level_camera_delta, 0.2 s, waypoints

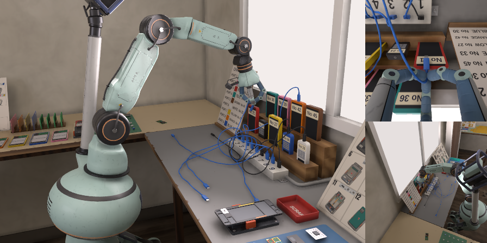R 287 340 1359, 27 96 8, 21 -14 97, 2, tips 0 -7 133, 8 6 133, -8 5 131. Base. Camera 515, -1 29 96, 100 4 0

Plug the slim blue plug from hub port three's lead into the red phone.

R497493499500500501499t500503498i496496497m501499500 B501500500
